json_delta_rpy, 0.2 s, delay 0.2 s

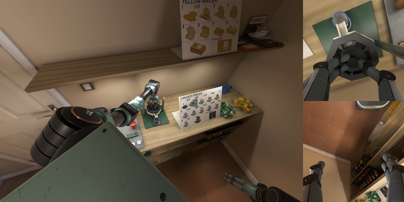R 420 -270 1036, 25 0 -97, 0 100 0, 126, tips 0 -75 146, 12 74 147, -12 74 147. L 565 430 989, 0 0 -100, -56 83 0, 16, tips 0 17 145, 12 -16 146, -12 -16 146. Base. Head 41 48. Camera 113 53 1705, 50 44 -74, 66 -75 0

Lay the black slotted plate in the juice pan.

{"left": {"position": {"x": -0.4, "y": 0.0, "z": -4.9}, "grip": 0.01}}
